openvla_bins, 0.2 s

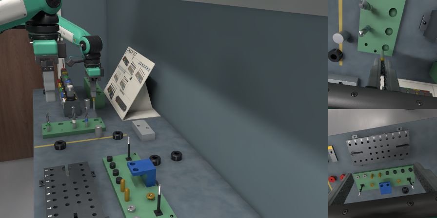R -278 -49 703, -5 92 38, -40 -37 84, 110. L -300 -65 1233, -5 92 38, -38 -37 85, 7. Base. Camera 568, 6 -92 -38

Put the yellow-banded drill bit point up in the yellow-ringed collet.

128 128 128 128 128 128 255 108 105 152 128 128 128 0 128 128 128
